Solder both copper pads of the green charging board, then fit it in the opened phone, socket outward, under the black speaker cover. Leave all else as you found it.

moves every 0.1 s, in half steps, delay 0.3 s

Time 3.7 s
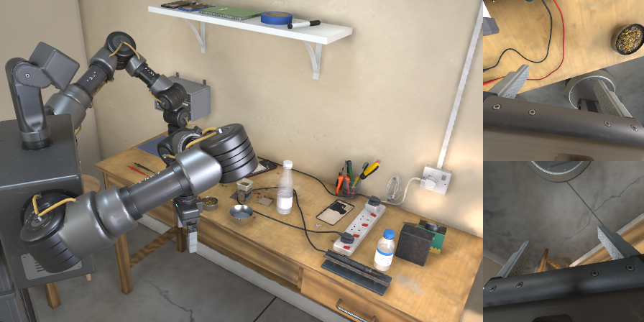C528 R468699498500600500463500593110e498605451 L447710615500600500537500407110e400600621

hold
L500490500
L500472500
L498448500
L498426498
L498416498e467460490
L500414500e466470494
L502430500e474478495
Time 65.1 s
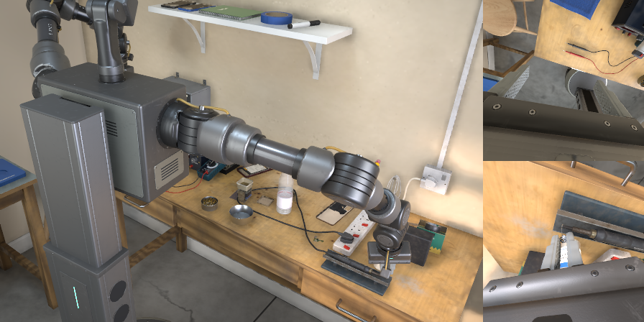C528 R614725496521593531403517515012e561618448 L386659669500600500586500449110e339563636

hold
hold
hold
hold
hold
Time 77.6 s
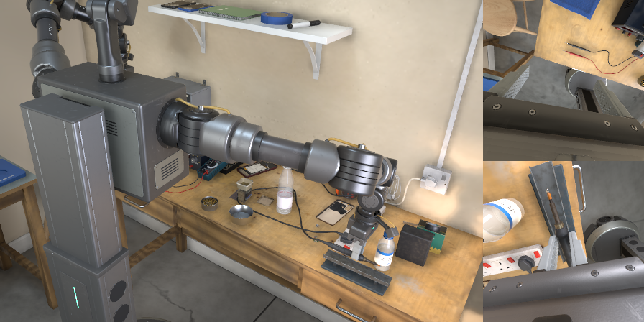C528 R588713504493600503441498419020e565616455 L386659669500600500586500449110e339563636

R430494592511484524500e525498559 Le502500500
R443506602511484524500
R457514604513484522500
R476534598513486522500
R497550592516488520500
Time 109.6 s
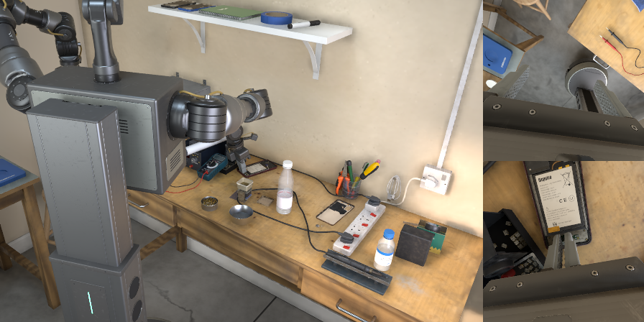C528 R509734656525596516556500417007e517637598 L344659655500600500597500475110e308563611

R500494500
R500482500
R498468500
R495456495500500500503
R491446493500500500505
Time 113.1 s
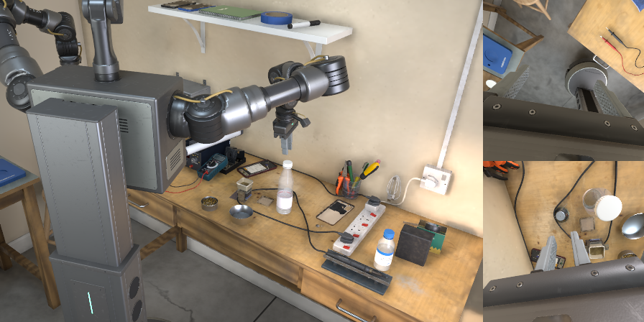C528 R552684605511599508447512416025e569596546 L344659655500600500597500475110e308563611

R575532465499540506500
R570546474499540506500
R566560484500540504500
R564570490500540504500e501526506
R561576493498540504500
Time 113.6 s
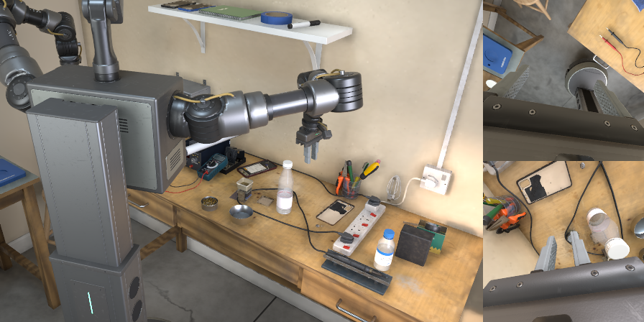C528 R571689593507600505421509440025e574602533 L344659655500600500597500475110e308563611

R561576493499540506500
R561576493499540506500
R561576493500540504500
R557572495500536504500
R551566494500534504500
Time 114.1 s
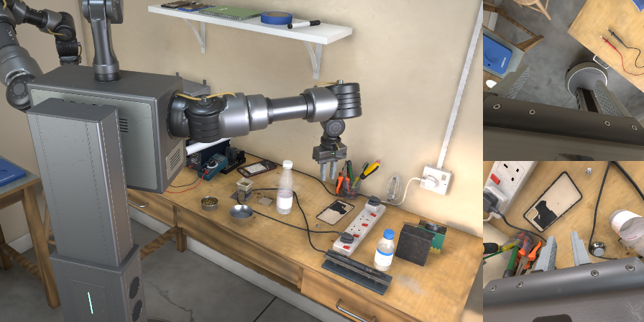C528 R587707591503600502404504471025e573611537 L344659655500600500597500475110e308563611

R539550497500526502500
R527534497500518502500
R514516498
R504506498500504500500
R500500500
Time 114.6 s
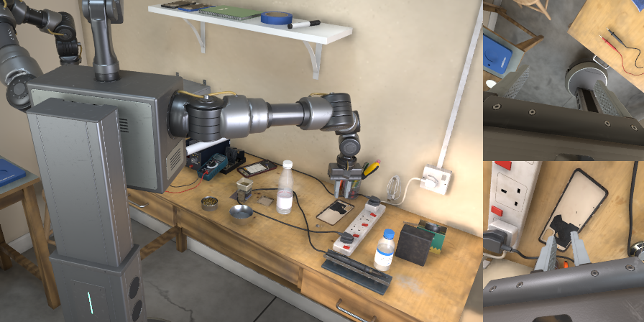C528 R600723590500600500400500500025e570621546 L344659655500600500597500475110e308563611

hold
hold
R500514498
R500528496
R499540494
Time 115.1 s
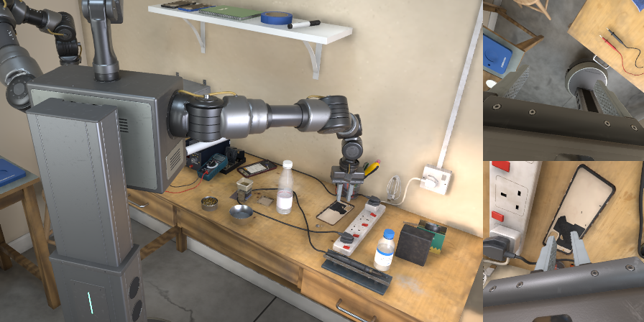C528 R601724590500600500400500501025e570622546 L344659655500600500597500475110e308563611

R498542496
R498538498
R500528498
R500520498
R500516500
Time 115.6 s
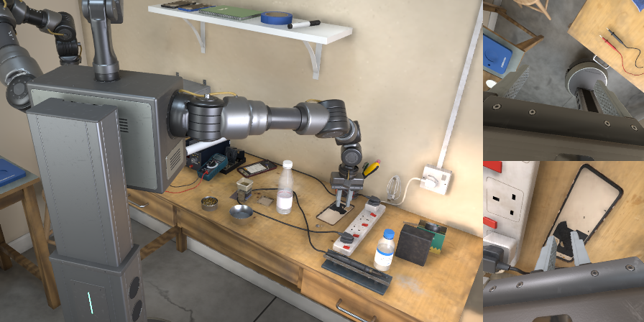C528 R601732589499600500400499501025e568628548 L344659655500600500597500475110e308563611

hold
R500504500
hold
R500502500
hold
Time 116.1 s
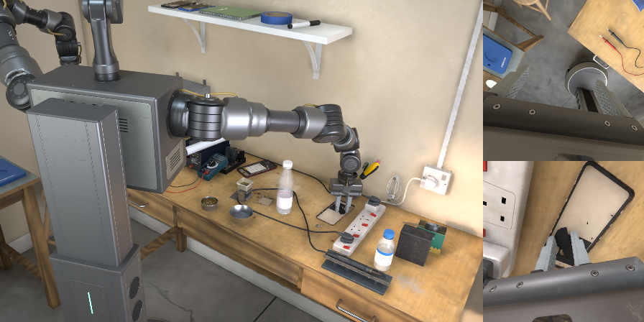C528 R601736588500600500400500501025e567630549 L344659655500600500597500475110e308562611

R500502500500500500497
hold
hold
R500502500500500500497
hold
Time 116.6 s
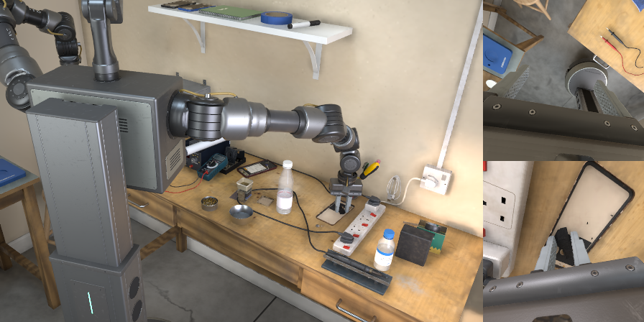C528 R601736588500600500400500501025e568630549 L344659655500600500597500475110e308563611

R500502500500500500497
hold
R500502500500500500497
hold
hold
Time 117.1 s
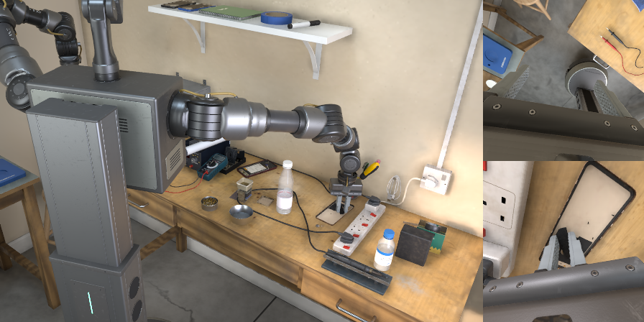C528 R601736588500600500400500501018e568630549 L344659655500600500597500475110e308563611

hold
hold
R498482500
R498462500500498500500
R494442497500490500500
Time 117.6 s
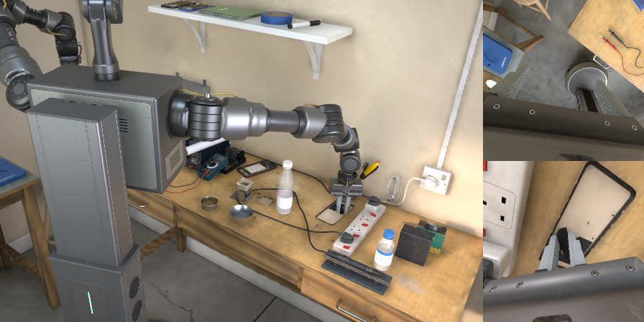C528 R601736588500600500400500501017e568630549 L344659655500600500597500475110e308563611

R489436493500480500500
R483434490500470500500
R481436488500462500500
R480438485500460502500
R480438485500460502500
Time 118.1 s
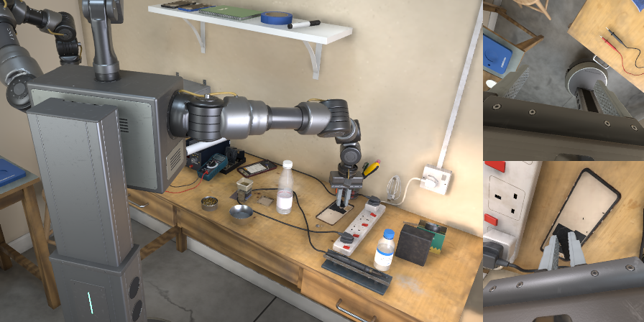C528 R599723587500600500401500489017e571621542 L344659655500600500597500475110e308563611

R478438485500460500500
R478436485498460500500
R478436485498460500500
R479440487500460500500
R477444491500460500500
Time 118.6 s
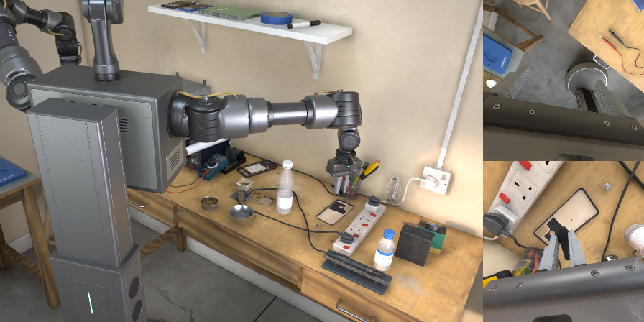C528 R594709584500600501409500459017e574611532 L344659655500600500597500475110e308563611

R474450497500460500500
R469456504500460502500e498476496
R464464512498460502500
R459474519498460500500
R456482527500460500500
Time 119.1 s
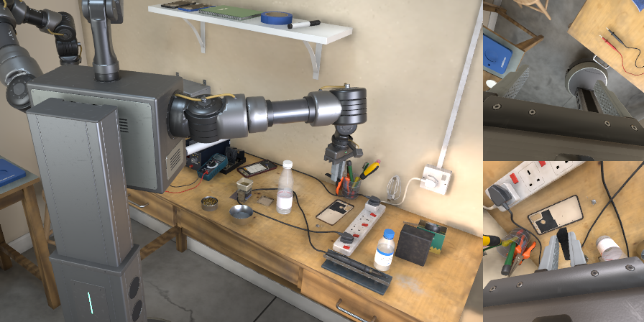C528 R588695582500600501428501430017e575606526 L344659655500600500597500475110e308563611

R454490535500460500500
R449496540500460500500
R446500544500460500500
R446500544500460502500
R448500544500460502500e486488547
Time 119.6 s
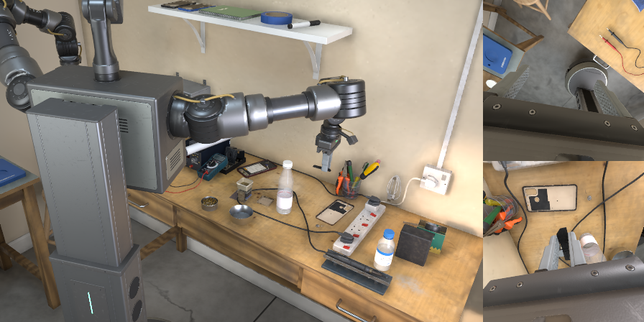C528 R578690588500600500456500410017e574602532 L344659655500600500597500475110e308563611

R448500544500460500500e484486548
R448498544500460500500e482488550
R449498542500460500500e480488550
R446500544500460500500
R446500544502460500500
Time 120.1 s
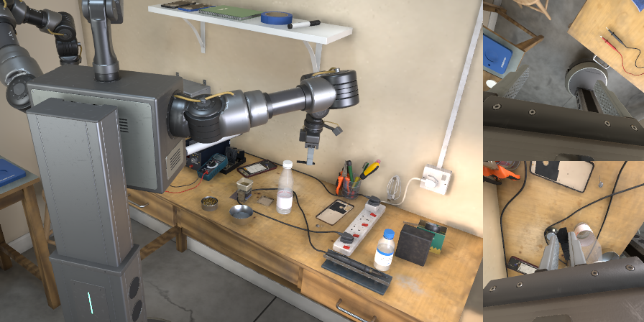C528 R564690600500600500493500400017e570600544 L344659655500600500597500475110e308563611

R447500542502460500500
R449500542500460500500
R448500544500460500500
R448498544500460502500
R448498544500460502500
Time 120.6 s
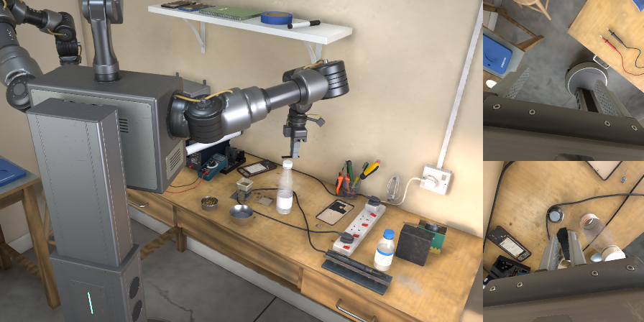C528 R551690611500600500528500404017e564598557 L344659655500600500597500475110e308563611

R449500542500460500500
R446500544502460500500e462488550
R449500542502460500500
R448498544500460500500
R449500542500460500500
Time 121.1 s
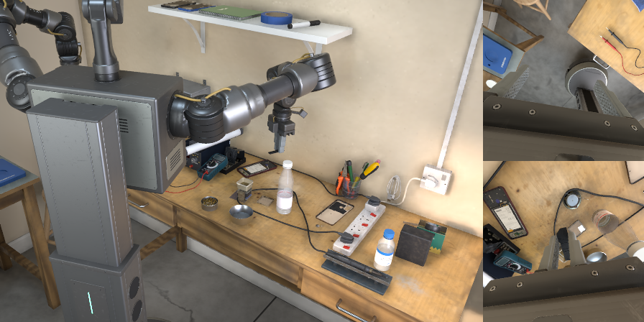C528 R539690621500600500556500417017e556596569 L344659655500600500597500475110e308563611

R448500544500460500500
R448500544500460500500
R449498542500460500500
R449500542502460500500
R451502542502460500500
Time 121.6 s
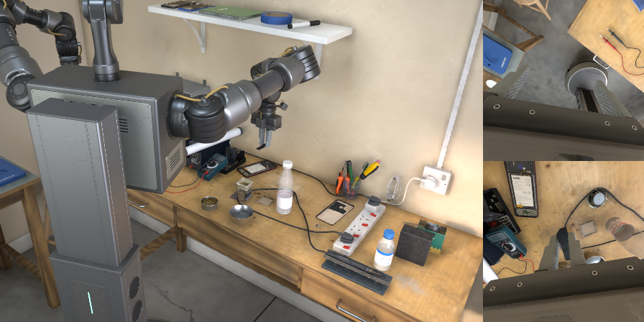C528 R526690632500600500581500442017e545595581 L344659655500600500597500475110e308563611

R455506541500462500500
R463514540500460500500
R471522537500460500500
R482532536502460500500
R488534533502462500500e469534524
